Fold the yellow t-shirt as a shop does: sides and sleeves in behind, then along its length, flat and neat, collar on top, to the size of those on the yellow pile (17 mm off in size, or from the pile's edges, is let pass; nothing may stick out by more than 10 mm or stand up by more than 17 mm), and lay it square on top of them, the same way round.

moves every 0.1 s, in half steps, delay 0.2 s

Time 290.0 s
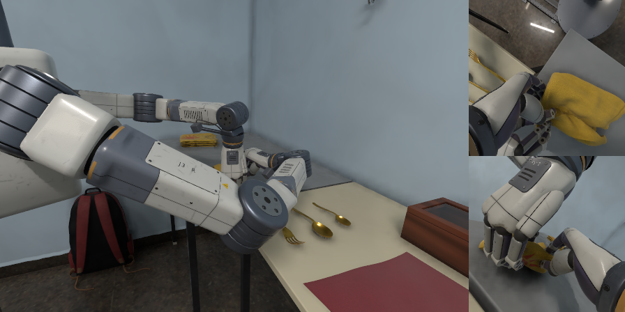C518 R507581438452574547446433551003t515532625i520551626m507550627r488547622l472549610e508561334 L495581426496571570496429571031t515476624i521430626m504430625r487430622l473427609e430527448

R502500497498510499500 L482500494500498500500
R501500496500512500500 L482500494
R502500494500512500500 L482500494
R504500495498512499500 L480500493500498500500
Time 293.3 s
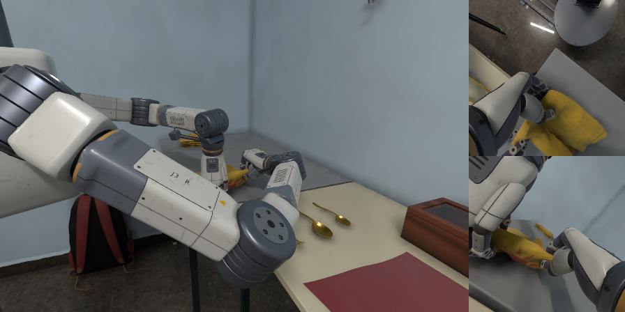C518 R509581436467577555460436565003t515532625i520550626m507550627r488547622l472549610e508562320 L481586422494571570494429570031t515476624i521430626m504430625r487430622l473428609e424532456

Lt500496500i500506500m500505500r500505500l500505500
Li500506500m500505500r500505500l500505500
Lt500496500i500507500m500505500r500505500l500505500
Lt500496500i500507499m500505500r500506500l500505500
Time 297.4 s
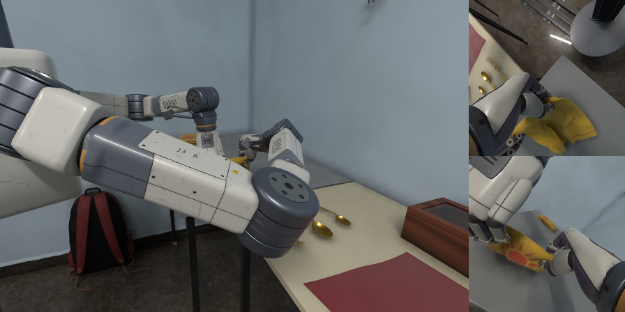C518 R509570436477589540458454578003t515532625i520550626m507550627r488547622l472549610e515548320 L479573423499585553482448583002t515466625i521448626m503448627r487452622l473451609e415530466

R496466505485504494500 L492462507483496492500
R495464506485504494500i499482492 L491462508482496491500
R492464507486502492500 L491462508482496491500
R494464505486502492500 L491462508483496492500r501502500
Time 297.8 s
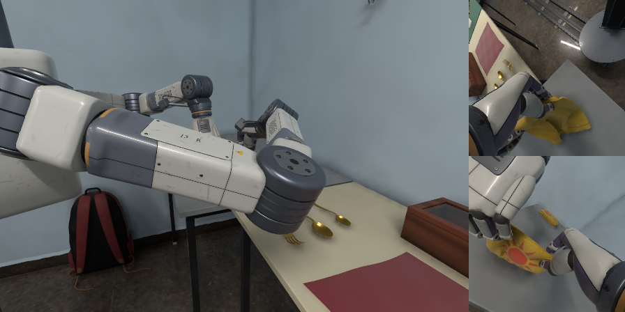C518 R508562437483594530458466584003t515532625i520550626m507550627r488547622l472549610e518539325 L478563424504591541476461589002t515465625i521448626m503447627r487451622l473451609e408530472

R494464505483502492500 L491462508483494492500
R492464507485504494500 L492462507484494491500
R492464507488504493500 L491464508484496491500
R491466506488502493500e503464525 L491464508485496494500
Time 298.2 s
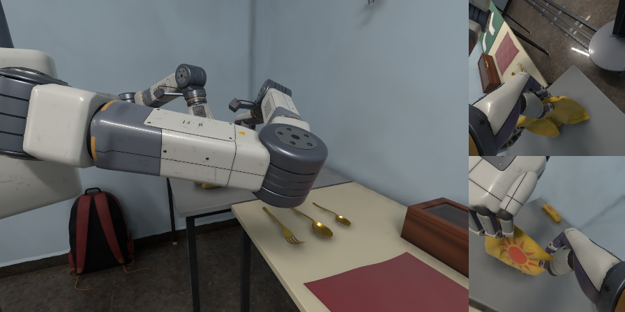C518 R507554437489598519458478588003t515532625i522549625m507550627r488547622l472549610e520532330 L476555425509595529471475592002t515465625i521448626m503447627r487451622l473451609e403530475

R492466507486502492500e502462527 L490466507485496494500
R494470505488502493500e501466528 L492468507486496492500
R494470505489502494500e500468523 L492470507488498493500
R494472505489502494500t504535485e499474522 L492470507488498493500
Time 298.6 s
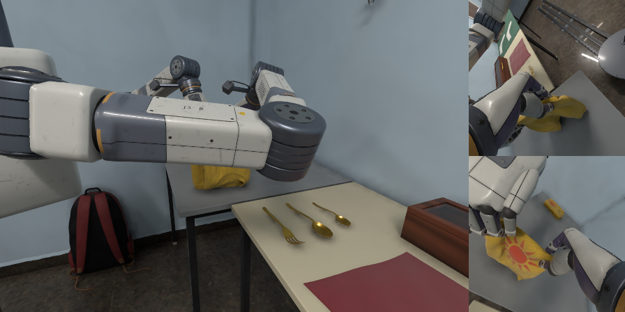C518 R505547438495599510459489591003t515532625i522549625m507550627r488547622l472549610e520525335 L474548426514597519467487593002t514465625i521448626m503447627r487451623l473451609e398531478

R494474505489502494500e497478523 L492472507489496494500
R494478505491502496500e497478523 L492478507491496496500
R495480504492502497500e498478516 L495480504491498496500
R496488502 L496488502
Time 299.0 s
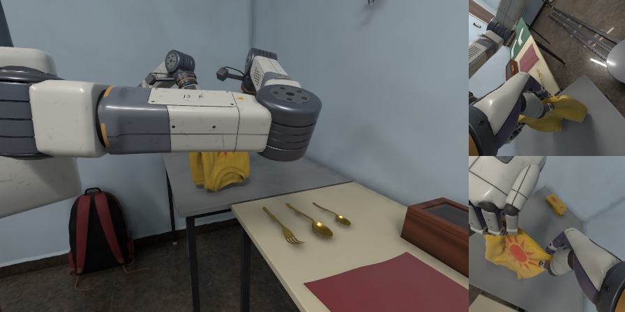C518 R504541439499600502460497592003t515532625i522549625m507550627r488547622l472549610e520519340 L473542427518598511465496593002t514465625i521448626m503447627r487452623l473451609e395531480

hold
hold
hold
hold
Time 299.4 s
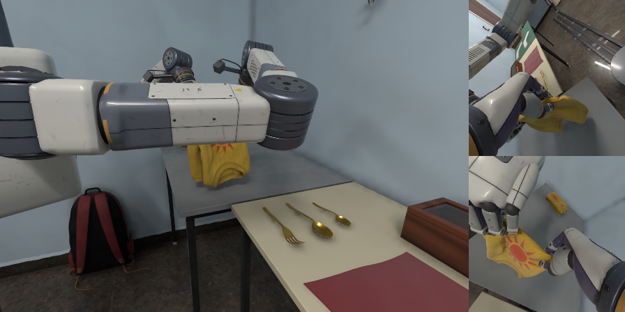C518 R503540439500600500461500592003t515532625i522549625m507550627r488547622l472549610e520518341 L472540428520598508464500593002t514465625i521448626m503447627r487452623l473451609e394531480

hold
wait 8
R502500501 L503500500
R506500505500494500500 L510500497500494500500
R511500506500488500500 L515498494500490500500
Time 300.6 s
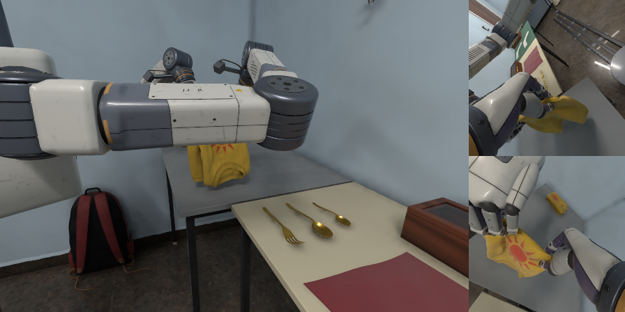C518 R503540439500600500461500592003t515532625i522549625m507550627r488547622l472549610e520518341 L472540428519598508464500593002t514465625i521448626m503447627r487452623l473451609e394531480

R514500508500486500500 L519498494498486499500
R514498511500484500500 L524498495498484499500
R518498513500482500500 L526498492500482500500
R519500512500480500500 L530498490500480500500
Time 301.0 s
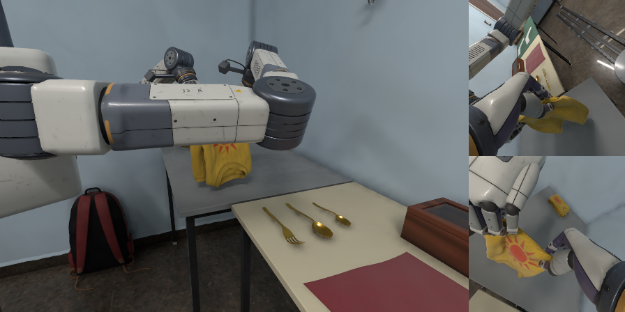C518 R506540441500600500453500588003t515532625i522549625m507550627r488547622l472549610e519518345 L476539427519598509457500590002t514465625i521448626m503447627r487452623l473451609e397530479

R520502513500478500500 L533498493500478500500
R520502513498478499500 L534498491500476500500
R519500514498478499500 L534498491501476498500
R519500514500476500500 L536500492501476498500
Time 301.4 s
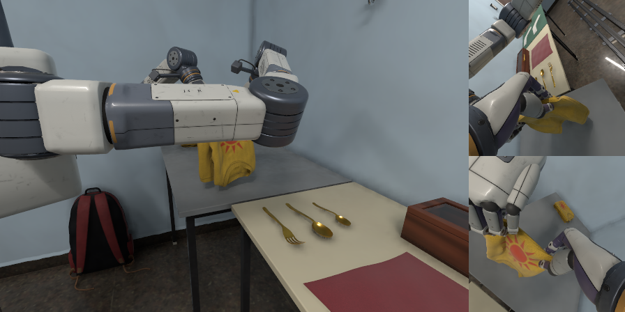C518 R510540444499600500440500580003t516532625i522549625m507550627r488547622l472549610e517518351 L483539425517598512443500582002t514465625i521448626m503447627r487452623l473451609e401528477

R519502514501474498500 L539500492500476500500
R518504513501474498500 L539500492500474500500
R516504512498476499500 L539502492501474498500
R516504512498476499500 L538502493500476497500
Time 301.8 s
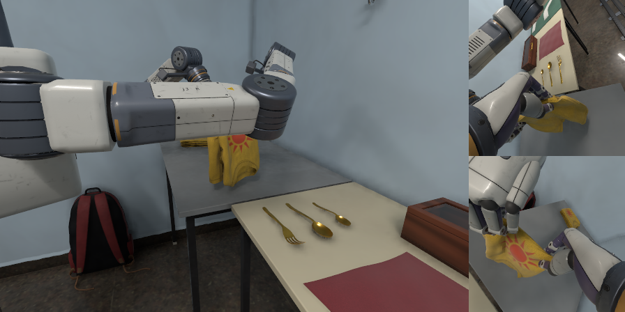C518 R513540446500600500428500570003t516532625i522549625m507550627r488547622l472549610e515517358 L489539424514598514431500572002t514465625i521449626m503447627r487451623l473451609e405526474

R516506512500476500500 L536502495500476497500
R514506511500476500500 L535502494500476500500
R513504510498478499500 L534504495500478500500
R510504510498480499500 L531504496501480498500e519488484
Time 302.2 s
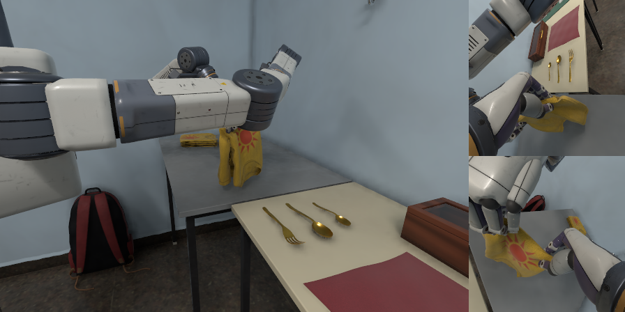C518 R517541449499600500416499554003t516532625i522549625m507550627r488547622l472549610e508514370 L499539422512598517417500556002t513465625i521449626m503447627r487451623l473451609e412523470

R508504509501484498500 L525502497501484498500e514488488
R505504506501486498500 L520502497501486498500e514492488
R499508504500492497500 L507508500500492497500e500502500
R490512507498498496500 L491512506498498496500
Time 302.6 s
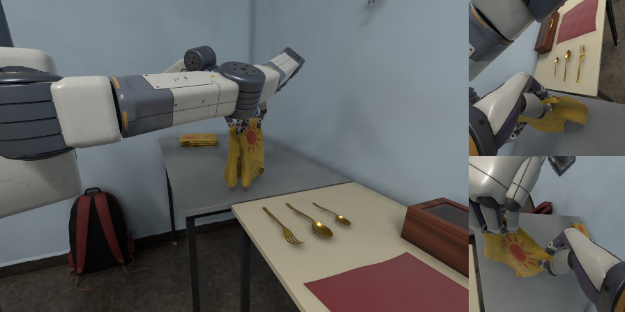C518 R519542451500600500409500542003t516532625i522549625m507550627r488547622l472549610e503510377 L504540422509598518411500546002t513465625i521449626m503447627r487451623l473451609e415522467

R484516508496500495500 L483516510496500495500
R480516510496500495500 L480518510496500492500
R479518512496500495500 L479518512496500492500
R477516510498500496500 L476516512496500492500
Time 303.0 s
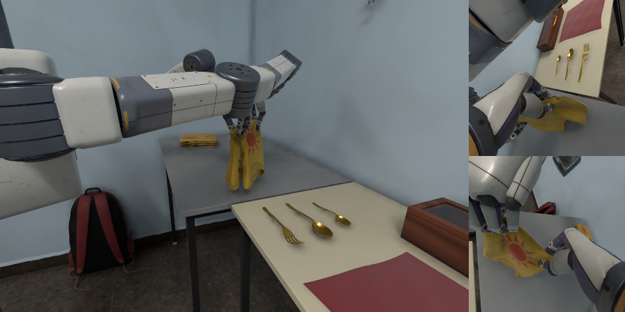C518 R517545453503600499408503539003t516532625i522549625m507550627r488547622l472549610e502512379 L503543423512598517410504542002t513465625i521449626m503447627r487451623l473451609e411525470

R473514512498500496500 L473516512496500492500
R472514514498500493500e502504501 L471514515496500492500
R468514516496500492500e498502506 L468514516494500491500
R467512517498500493500e496504505 L467514517494500491500
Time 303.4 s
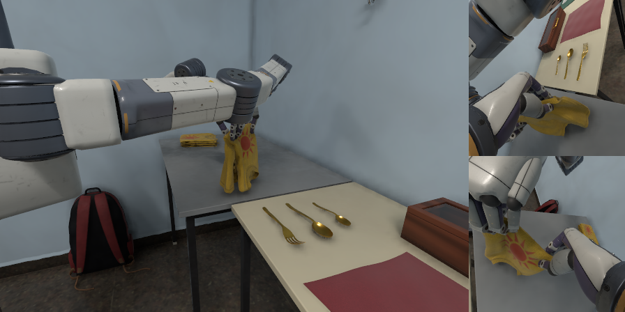C518 R512548455506600497408507539003t516532625i522549625m507550627r488547622l472549610e502514379 L498547425518597514410511542002t513465625i521449626m503447627r487451623l473451609e404531475

R464514518496500495500e493502510 L464516518494500491500
R466514519496500495500e490502510 L466516519494500491500
R467516517496500492500e489510514 L466520519494500491500
R465522516496500492500e490512510 L465524516496500489500
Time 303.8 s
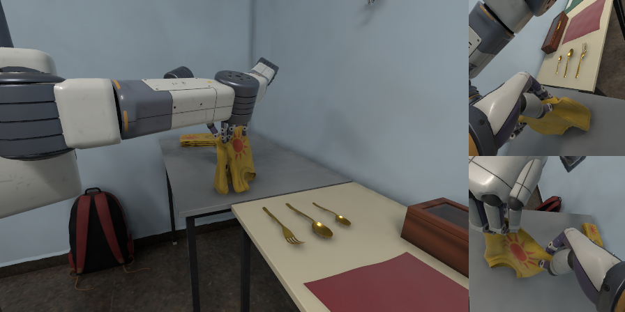C518 R505551459511599494409513539003t516532625i522549625m507550627r488547622l472549610e500514380 L491550429525596510411519542002t513465625i521449626m503447627r487451623l473451609e393536479

R467526517496500492500e489510512 L465528516494500488500
R470526517496500492500e488504513 L470528517493500490500
R468530516496500492500 L470532517493500490500
R469530514496500492500 L470532517494498488500
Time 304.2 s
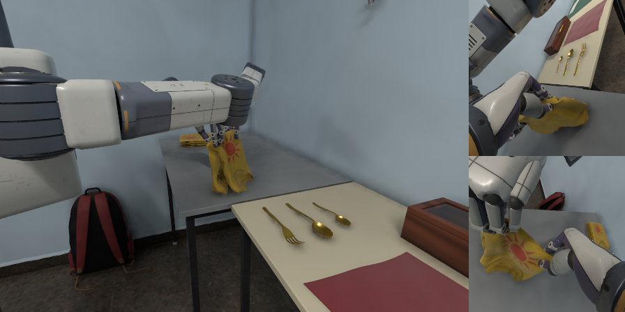C518 R499555462517598491409519538003t516532625i522549625m507550627r488547622l472549610e499516382 L485554432532594507413526541002t513465625i521449626m503447627r487451623l473451609e383542482

R468532516496500492500 L468534516494498488500
R470532517496500492500 L468534516494500488500
R470532517496500492500 L468534516494500488500
R471530515496500492500 L470534517494500488500
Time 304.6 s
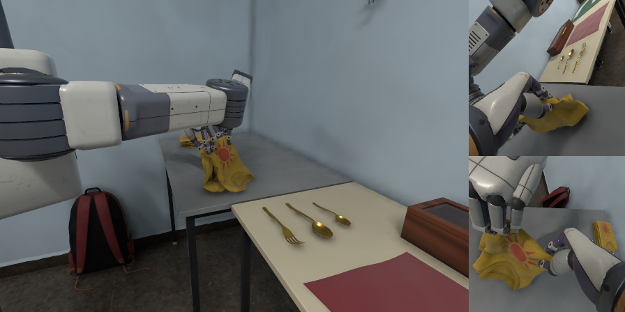C518 R492562465523597488411525538003t516531625i522549625m507550627r488547622l472549610e495518386 L478561435540592503415536539002t513465625i521449626m503447627r487451623l473451609e370549482

R469528514496500492500e480504517 L469532514496500489500
R472526514498500493500e482494517 L472528514494500491500
R481516508 L483518510
L494506505500500497500
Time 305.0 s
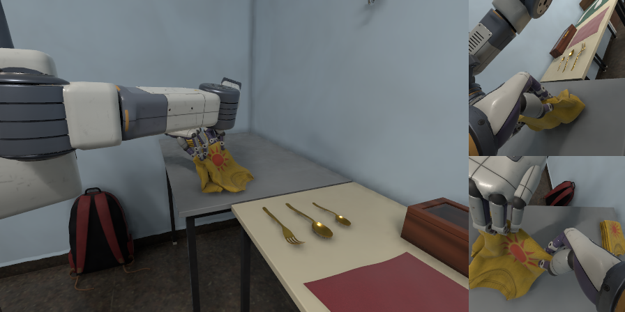C518 R485569469529595485413532537003t516531625i522549625m507550627r488547622l472549610e490519391 L471569439548588499419545537002t513465625i521449626m503447627r487451623l473451609e353554481

R502500501500500500500
L501500498500500500500
hold
hold
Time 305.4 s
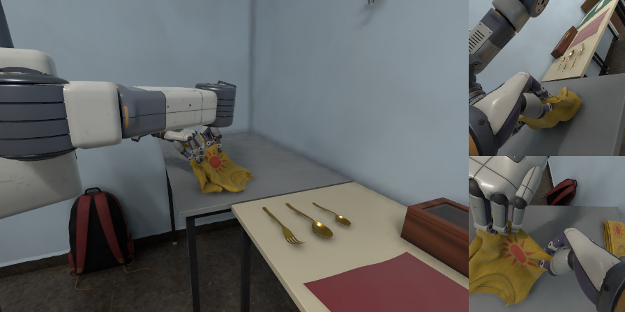C518 R484571470530594485413533537003t516531625i522549625m507550626r488547622l472549610e489519391 L470570440550587498420547537002t513465625i521449626m503447627r487451623l473451609e352554481

hold
R489512504498500496500 L488512506498500496500
R476522512496500492500 L475524513494500491500
R468526516496500492500 L468528516494500488500
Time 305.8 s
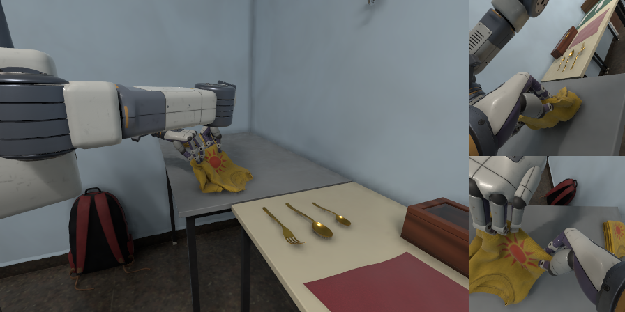C518 R484571470530594485413533537003t516531625i522549625m507550626r488547622l472549610e489520392 L470570440550586498420547537002t513465625i521449626m503447627r487451623l473451609e350554481

R471524515496500492500 L471526515496500489500
R476526512 L476526512494500491500
R476524512496500495500 L478526513494500491500
R476522512498500493500 L476524512496500492500
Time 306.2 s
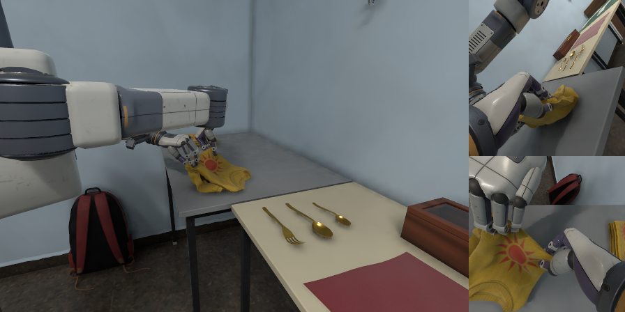C518 R478576473535592482415539536003t516531625i522549625m507550626r488547622l472549610e484521395 L464575443556583495424554535002t513465625i521449626m503447627r487451623l473451609e341554479

R476520512498500493500 L476522512496500492500
R480520510496500495500 L478522509496500492500
R483518510496498495500 L483520510496500492500
R484516508 L484518508496500495500
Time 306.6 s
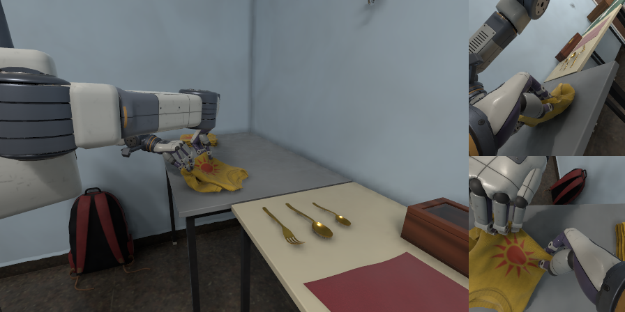C518 R473581475539590480417544535003t516531625i521549625m507549626r488547622l472549610e476523400 L459581445562578492428561533002t513465625i521449626m503447627r487451623l473451609e332551479

R485514506498500496500 L487514508498500496500
R492508504 L492508504
L496504502498500499500
hold
